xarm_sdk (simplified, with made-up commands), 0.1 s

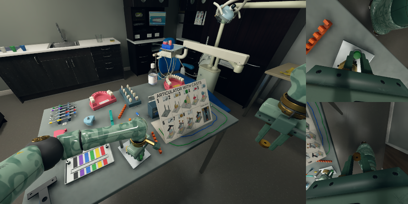R 364 -316 310, 0 0 -100, -77 -64 0, 23. L 449 88 35, -1 1 -100, -86 52 1, 21. Base. Head 3 37. Camera 124 5 624, 80 5 -60, 6 -100 0
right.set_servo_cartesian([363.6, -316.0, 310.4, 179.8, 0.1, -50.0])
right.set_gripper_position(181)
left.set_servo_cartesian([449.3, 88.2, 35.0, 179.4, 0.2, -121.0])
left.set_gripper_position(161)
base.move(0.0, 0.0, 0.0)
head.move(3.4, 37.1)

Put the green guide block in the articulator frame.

right.set_servo_cartesian([364.0, -316.1, 310.5, 179.8, 0.1, -50.0])
right.set_gripper_position(120)
left.set_servo_cartesian([449.7, 88.1, 34.6, 179.3, 0.2, -121.0])
left.set_gripper_position(277)
base.move(0.1, 0.0, 0.0)
